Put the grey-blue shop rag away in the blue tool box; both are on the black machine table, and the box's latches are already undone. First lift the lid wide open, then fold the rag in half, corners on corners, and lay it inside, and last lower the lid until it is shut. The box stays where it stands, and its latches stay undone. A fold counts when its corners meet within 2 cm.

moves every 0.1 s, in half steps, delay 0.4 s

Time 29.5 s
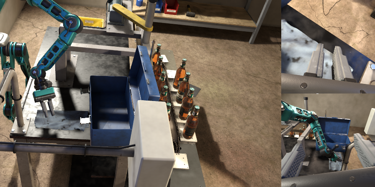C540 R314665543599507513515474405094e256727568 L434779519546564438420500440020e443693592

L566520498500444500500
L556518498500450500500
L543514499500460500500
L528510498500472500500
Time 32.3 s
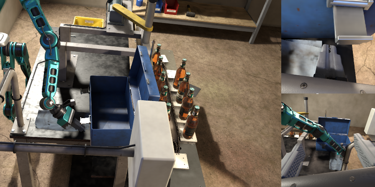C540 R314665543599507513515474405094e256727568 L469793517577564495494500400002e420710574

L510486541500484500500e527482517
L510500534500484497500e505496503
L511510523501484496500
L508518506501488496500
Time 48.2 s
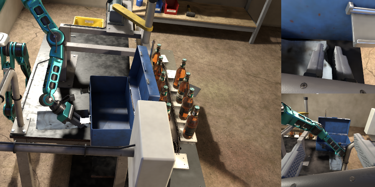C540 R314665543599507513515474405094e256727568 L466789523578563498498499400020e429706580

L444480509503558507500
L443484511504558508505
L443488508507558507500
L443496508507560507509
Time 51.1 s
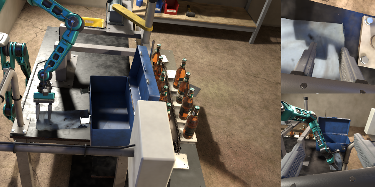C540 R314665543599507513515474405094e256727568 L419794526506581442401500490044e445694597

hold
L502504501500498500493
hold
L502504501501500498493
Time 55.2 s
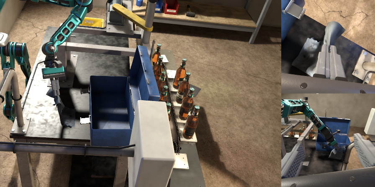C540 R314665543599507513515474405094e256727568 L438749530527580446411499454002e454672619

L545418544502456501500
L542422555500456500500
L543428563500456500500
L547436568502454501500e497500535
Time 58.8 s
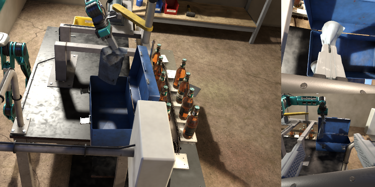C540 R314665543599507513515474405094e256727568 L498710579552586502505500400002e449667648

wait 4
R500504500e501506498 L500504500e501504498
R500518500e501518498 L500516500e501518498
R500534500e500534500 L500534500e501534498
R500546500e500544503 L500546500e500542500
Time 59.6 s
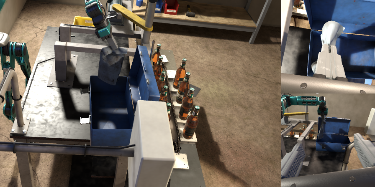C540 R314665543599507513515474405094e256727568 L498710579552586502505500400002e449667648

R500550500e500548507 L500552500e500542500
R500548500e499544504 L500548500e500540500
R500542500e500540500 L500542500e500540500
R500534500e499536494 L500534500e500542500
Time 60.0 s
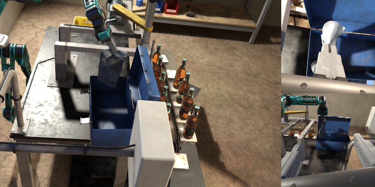C540 R314672543599507513515474405094e256734569 L498717579552586502505500400002e449673648

R500520500e501526488 L500520500e501536498
L500506500
hold
hold
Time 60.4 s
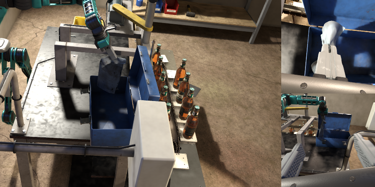C540 R314681543599507513515474405094e256743569 L498727579552586502505500400002e449682648

hold
hold
R500502500 L502522497502498501500
L504544491
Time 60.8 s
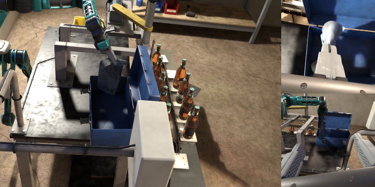C540 R314682543599507513515474405094e256744568 L498727579552586502505500400002e449684648

L504554484499500502500
L505552476
L507546463496500502500
L510540448493500500500
L512540442490500500500
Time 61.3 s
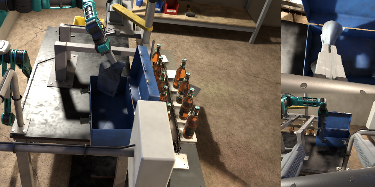C540 R314682543599507513515474405094e256745568 L498734577551586503506500400002e450684646

L512544442490500500500
L512550442490500500500
L511556444489500502500
L511560447487498501500
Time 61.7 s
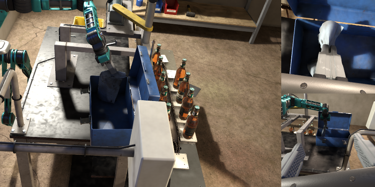C540 R314682543599507513515474405094e256745568 L500744568550586500506496400002e452685637

L511560447487498501500
L510558445490500500500
L510554445488500499500
L510550445487500501500
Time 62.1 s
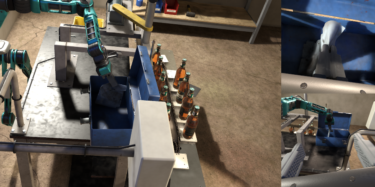C540 R314682543599507513515474405094e256745568 L503755556549587493506489401002e454687625

L511548447487498501500
L511546447489498502500
L511544447490500500500e482524436
L511540447488500499500
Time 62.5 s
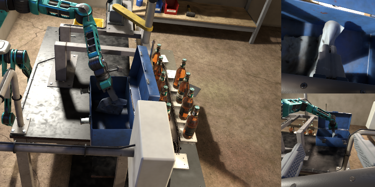C540 R314682543599507513515474405094e256745568 L505768544549586486507480402002e453691612

L511538447488500499500
L508542461492500501500
L505544476494500501500
L501538491496500499500
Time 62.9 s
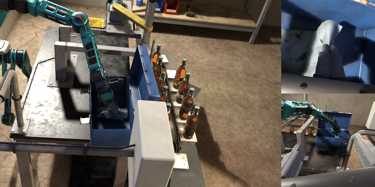C540 R314682543599507513515474405094e256745568 L508778532549585479508472404002e449697598

L499532502
L501518506
L500506503
hold
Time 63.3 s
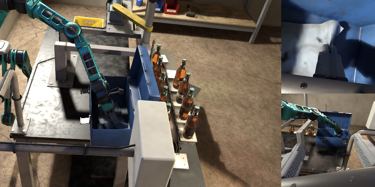C540 R314682543599507513515474405094e256745568 L509788524548584474508467406002e443706589

hold
L500502497503500500500
L500504497506500502500
L500506497506498502500
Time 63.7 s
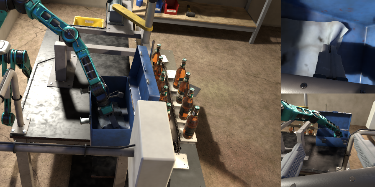C540 R314682543599507513515474405094e256745568 L509791525549583474508466406002e443708589

L500504500504498501500
L500502500504500501500
L500500500502500501522
L498500499500500500500
L500500500
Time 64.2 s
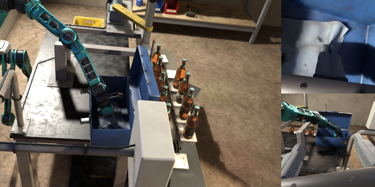C540 R314682543599507513515474405094e256745568 L509792524548585477509470405002e440710585

hold
hold
hold
hold
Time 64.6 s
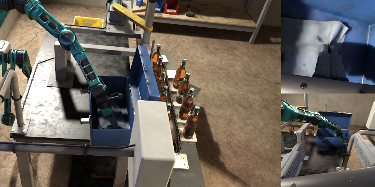C540 R314682543599507513515474405094e256745568 L509792524548585478509471405013e440710585

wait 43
L500498500
L492480504
L483460510
L480440528501500498500
L480430542504500498500
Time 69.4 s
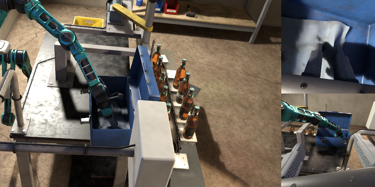C540 R314682543599507513515474405094e256745568 L509792524548585478509471405024e440710585

L488432555506498499500
L497442559506498499500
L502458548506500499500
L503470534
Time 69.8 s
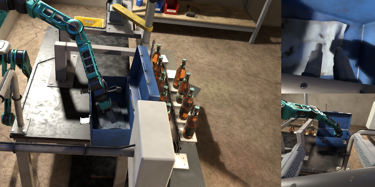C540 R314682543599507513515474405094e256745568 L505780530549585479508472404024e449697598

L501486516
L501496506502500501500
hold
hold
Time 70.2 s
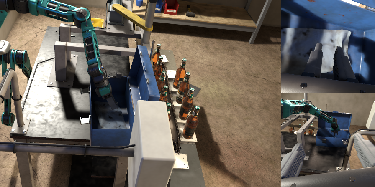C540 R314682543599507513515474405094e256745568 L505770540550585482509475404024e453691611

hold
R500510500e499510502 L500510500e500506497
R500526500e499526502 L500528500e500524497
R500540500e500540503 L501540498e500538497
R500546500e500544503 L501546498e500542497
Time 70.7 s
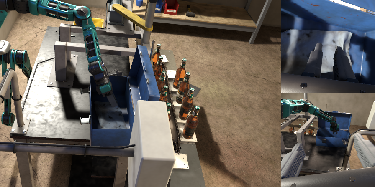C540 R314682543599507513515474405094e256745568 L505769541549585483509476403024e453690612

R500542500e500542500 L500542500e500542500
R500532500e500536493 L500532500e500538503
R500516500 L500516500e500522503
hold
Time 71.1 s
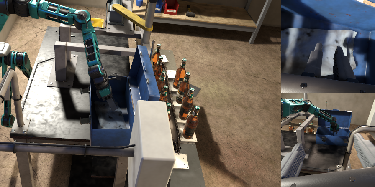C540 R314690543599507513515474405094e256752569 L505777541549585483509476403024e453697611

R500500500
hold
hold
L508502506507494497532
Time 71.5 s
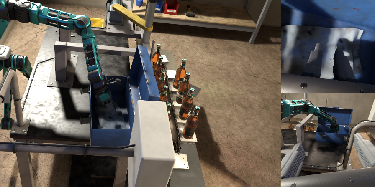C540 R314695543599507513515474405094e256757568 L505781541549585483509476403024e453703612

L517502510515486496540
L522504511521484495540
L525508510521484495540
L527514510520486492540
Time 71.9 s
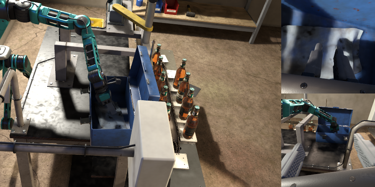C540 R314695543599507513515474405094e256757568 L505782541550585484509476403024e453703612

L529520508519488491540
L528522505516490492538
L525524503512492494500
L520524502508496496500
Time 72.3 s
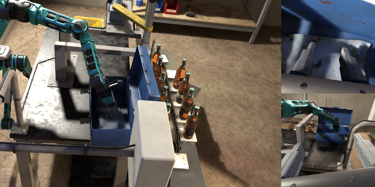C540 R314695543599507513515474405094e256757568 L511783544554584505521492403056e450706600

L513520502
L510518503501500498500
L509518501
L509518501
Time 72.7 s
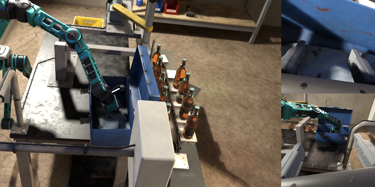C540 R314695543599507513515474405094e256757568 L516788544557580516527500404087e446711590

L506514502
L504508501
L502506501
hold
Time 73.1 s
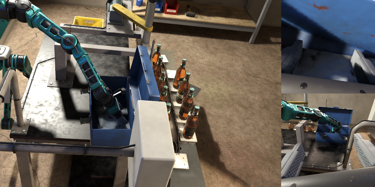C540 R314695543599507513515474405094e256757568 L519793545558580517527500404094e441718585

hold
L499506502497500500500
L497506500
L493506500497500500500
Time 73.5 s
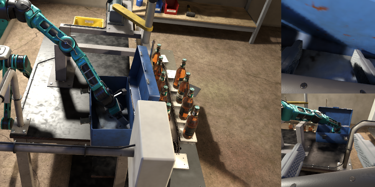C540 R314695543599507513515474405094e256757568 L519793545558580516527500404094e440719584

L490506497
L487506498497498500500
L487508498
L485508497499498502500
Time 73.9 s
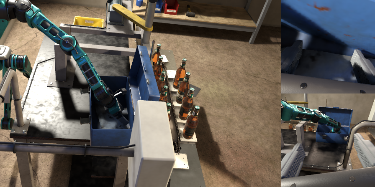C540 R314695543599507513515474405094e256757568 L519793545559580516527499404094e442717586

L485508497499498502500
L486506495497498500500
L488506496497498500500
L491506499
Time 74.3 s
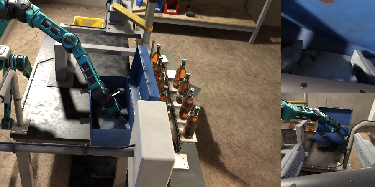C540 R314695543599507513515474405094e256757568 L517793545559579516528499404094e443716587

hold
hold
hold
L493508500497502505500
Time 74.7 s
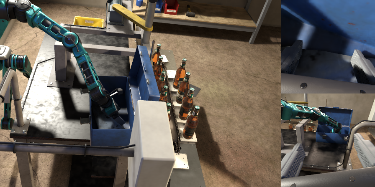C540 R314695543599507513515474405094e256757568 L514793545558579517529499404094e444715588

L488508499496506509500
L486508499496508509500
L486508499496506509500
L486508499495506511500
L486506499495508511500
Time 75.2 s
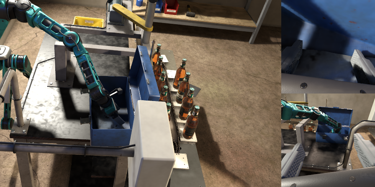C540 R314695543599507513515474405094e256757568 L513793545556581515527499404094e445714590

L486506499495508511500
L486508499496506509500
L486508499496506509500
L486508499496508512500
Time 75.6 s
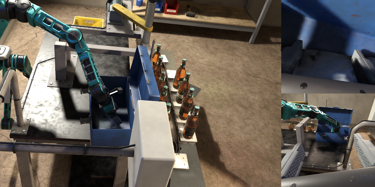C540 R314695543599507513515474405094e256757568 L510793545551585511522499402094e447711594

L486508499496508512500
L487506501496506509500
L492506501497504505500
L496506499
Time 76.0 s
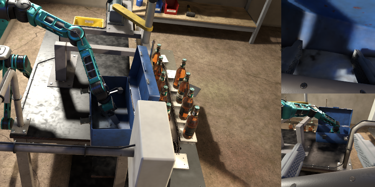C540 R314695543599507513515474405094e256757568 L508793545546589507517499401094e449710597

hold
L497506500499500502500
hold
hold
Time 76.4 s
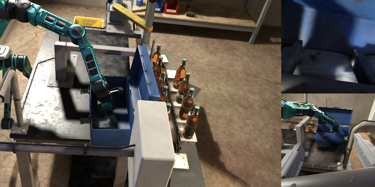C540 R314695543599507513515474405094e256757568 L506794545542591505513499401094e449709599

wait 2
L498504499
L500498500
L502490501
L515488503499498502500
L528494505499496502500
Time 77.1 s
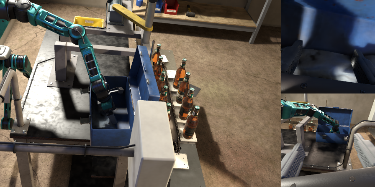C540 R314695543599507513515474405094e256757568 L506794545542591505513499401094e449709599

L525508506499496502500
L515516503499496502500
L504512501
hold
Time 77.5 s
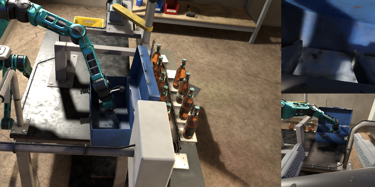C540 R314695543599507513515474405094e256757568 L508792546541591505514499401094e450709599

L494506498
L485506497499500502500
L482506497
L482506497
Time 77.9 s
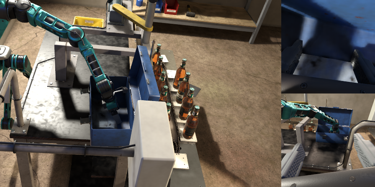C540 R314695543599507513515474405094e256757568 L511794547540591505517498401094e448711596

L484506496499500502500
L485506497498500503500e502492504
L485504497e503488502
L487504498e503494502
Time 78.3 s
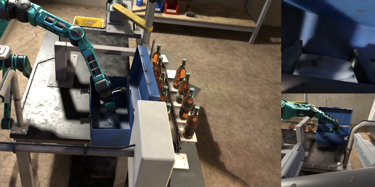C540 R314695543599507513515474405094e256757568 L508794546540592505517499401094e449710597

L490504497499498502500e500498503
L491506499
L494504498499500502500
hold
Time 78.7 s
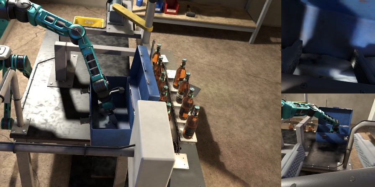C540 R314695543599507513515474405094e256757568 L505794546538592505517499401094e449709598

hold
L507490510
L514476525498500499500
L519474548500500497500
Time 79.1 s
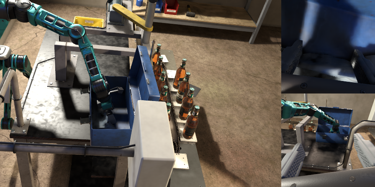C540 R314695543599507513515474405094e256757568 L504794546538592506517499401094e449709598

L516482563501500496500
L511494560501500496500
L506500543
L501502523
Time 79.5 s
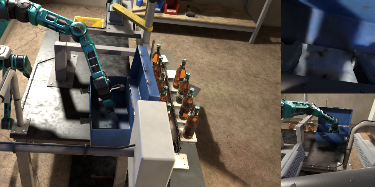C540 R314695543599507513515474405094e256757568 L507790551538592505517499401094e451706604

hold
hold
hold
L490510500500496497493
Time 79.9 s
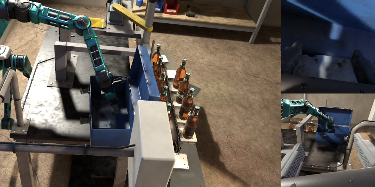C540 R314695543599507513515474405094e256757568 L508789561540591505517498401094e453703614

L480518500501492496500
L483520500
L487518501500498500500
L494514501500498500495
L498508499500500497500
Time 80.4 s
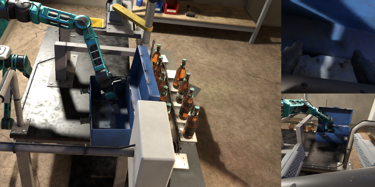C540 R314695543599507513515474405094e256757568 L507790561541591506518498402094e453704614

L501506498500500497500
L503506500500500497512
L509506501501500496500
L516506502500500493500
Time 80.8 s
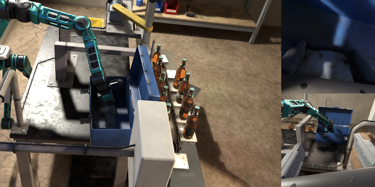C540 R314695543599507513515474405094e256757568 L505794561542590508521498402082e453704612

L520504502501500488500
L522504504502500487500
L524504505502500487500
L524504505501500486500
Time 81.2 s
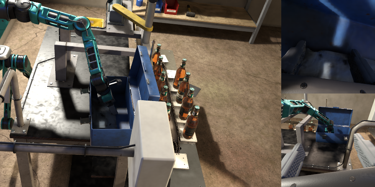C540 R314695543599507513515474405094e256757568 L506793561545589509521499402091e453705611

L522504504499500487500
L518506503500500490500
L513506502500500493500
L509506501
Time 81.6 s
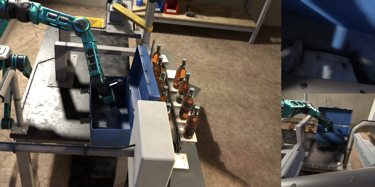C540 R314695543599507513515474405094e256757568 L510793562553584511521499402094e452706610

L506506499500500497500
L503506500
hold
L503506500497502500500
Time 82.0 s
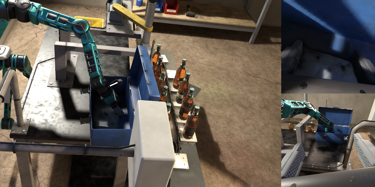C540 R314695543599507513515474405094e256757568 L513793562559580512521499402094e452707609

hold
hold
L506506502498500499500
L510506503
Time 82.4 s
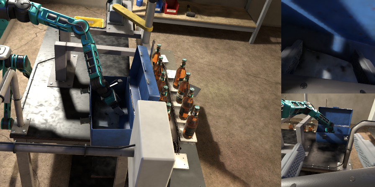C540 R314695543599507513515474405094e256757568 L514793562559579512521499402094e452707608

L512506501498500496500
L510506500
L507506500
L504504501
